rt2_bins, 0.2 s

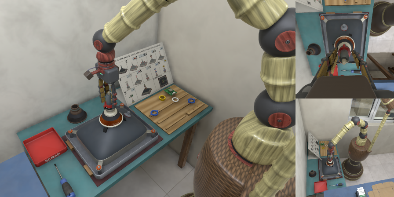R 614 152 251, 0 0 -100, -99 15 0, 53. Base. Camera 81 609 834, 45 -63 -63, -79 -61 5

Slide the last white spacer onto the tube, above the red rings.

0 128 128 128 128 128 128 152 128 128 128
